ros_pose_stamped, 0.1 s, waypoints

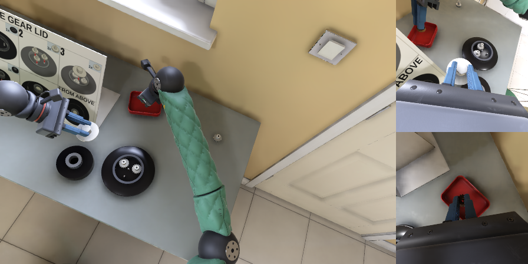R 869 209 64, 0 44 -90, 100 -1 0, 13. L 636 245 129, 42 -63 -66, -83 -56 0, 24. Camera 471 -118 905, 44 10 -89, 57 -80 18
right_pose: {position: {x: 0.8691, y: 0.2086, z: 0.0643}, orientation: {x: -0.693, y: -0.684, z: -0.160, w: 0.161}}
right_gripper: {position: 0.0129}
left_pose: {position: {x: 0.6360, y: 0.2448, z: 0.1285}, orientation: {x: 0.803, y: -0.429, z: 0.365, w: 0.195}}
left_gripper: {position: 0.0242}

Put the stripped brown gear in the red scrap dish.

right_pose: {position: {x: 0.8689, y: 0.2092, z: 0.0639}, orientation: {x: -0.694, y: -0.684, z: -0.160, w: 0.160}}
right_gripper: {position: 0.0000}
left_pose: {position: {x: 0.6360, y: 0.2452, z: 0.1287}, orientation: {x: 0.803, y: -0.428, z: 0.365, w: 0.196}}
left_gripper: {position: 0.0004}
